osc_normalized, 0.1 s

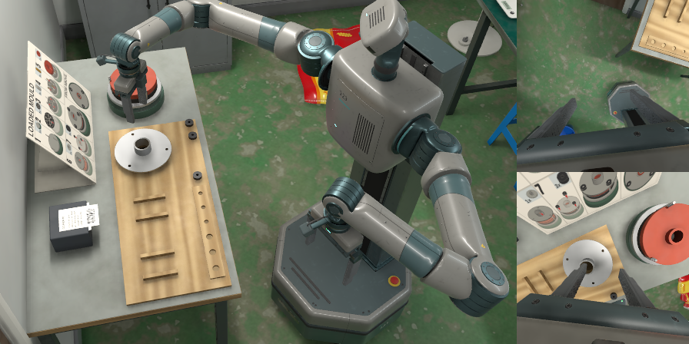R 543 -545 157, 0 0 -100, -83 -56 0, 77. L 470 282 294, 0 0 -100, 0 -100 0, 128. Base. Camera 1098 757 1608, -39 -47 -79, -80 60 3

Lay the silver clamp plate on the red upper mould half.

[0.032, 0.063, -0.103, 0.000, 0.005, 0.091, -0.21, 0.000, 0.000, 0.000, 0.000, 0.000, 0.000, -1.00, 0.000, 0.000, 0.000]
